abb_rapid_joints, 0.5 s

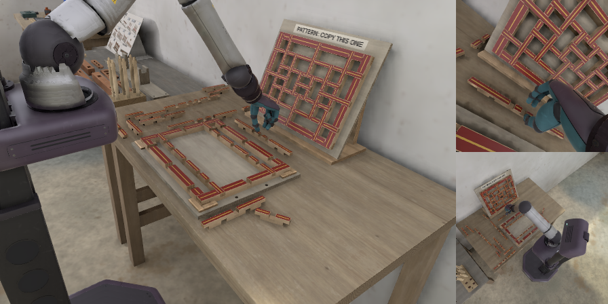R joints -14 61 -18 92 -39 -14 52, 652 21 869, 4 0 -100, 100 -1 4, 22, tips 15 28 124, 24 65 125, 7 65 125, -10 40 66, -21 39 59. Torso joints 783. Base. Camera -53 -769 1377, 50 70 -50, 82 -57 3
MoveAbsJ [-14.0,60.7,-18.0,92.2,-38.6,-14.3,51.9], vmax, fine, tool0;
g_MoveTo 22.2;
Set_thumb [14.7,27.9,124.1];
Set_index [24.0,65.3,125.4];
Set_middle [6.6,65.0,125.2];
Set_ring [-9.8,40.0,66.2];
Set_little [-21.2,39.2,59.4];
Set_torso [782.6];
Set_base [0.0,0.0,0.0];

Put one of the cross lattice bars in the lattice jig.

MoveAbsJ [-17.1,67.1,-22.0,89.9,-34.8,-18.3,52.8], vmax, fine, tool0;
Set_thumb [14.7,27.5,124.1];
Set_index [24.0,64.9,125.3];
Set_middle [6.6,64.8,125.2];
Set_ring [-9.8,40.0,65.9];
Set_little [-21.2,39.4,59.5];
